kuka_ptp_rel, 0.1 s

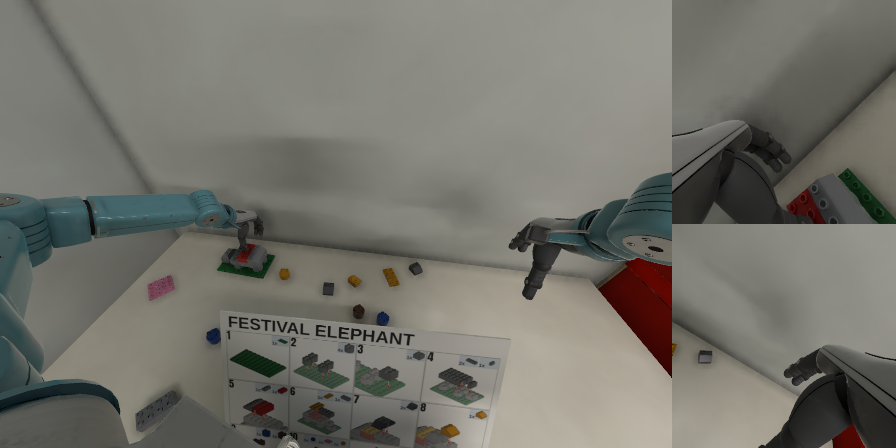R joints 99 47 -86 115 -121 81 -110, 525 -179 260, 0 0 -100, 100 0 0, 96, tips 15 -12 123, 21 106 124, 4 106 125. L joints 83 75 -101 90 58 -35 47, 518 488 77, -1 -1 -100, -98 -21 1, 61, tips 13 -8 124, 24 -84 126, 7 -84 125. Torso joints 302. Base. Camera 146 32 586, 70 30 -65, 40 -92 0

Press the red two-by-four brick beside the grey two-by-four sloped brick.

R: PTP_REL {A1 0.01, A2 0.05, A3 0.01, A4 0.05, A5 0.01, A6 0.00, A7 0.00}
L: PTP_REL {A1 0.22, A2 0.25, A3 0.12, A4 0.40, A5 0.09, A6 -0.35, A7 -0.12}
L: GRIP(57.5)
L: SET_thumb({thumb_x 1.6, thumb_y -1.3, thumb_z 0.2})
